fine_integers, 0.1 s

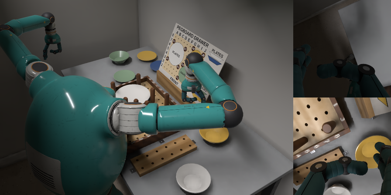R 386 -302 165, -1 0 -100, 60 -80 -1, 26, tips 0 24 107, 12 67 148, -12 68 148. L 399 585 161, -1 2 -100, 60 -80 -2, 26, tips 0 -23 106, 12 -66 150, -12 -67 149. Base. Camera -525 -655 974, 66 42 -62, 53 -85 -2
38597,-30248,16456,-29745,-10018,113,2627,0,2405,10716,1151,6727,14845,-1152,6757,14820,39940,58489,16071,-29616,-9909,77,2616,0,-2323,10590,1152,-6597,14986,-1151,-6702,14867,0,0,0

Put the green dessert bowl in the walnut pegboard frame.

38636,-30030,16456,-29764,-10023,127,2551,0,2405,10616,1352,6690,14856,-1152,6719,14831,40001,58651,15934,-29632,-9915,99,2543,0,-2423,10590,1151,-6590,14991,-951,-6718,14860,228,1726,-554
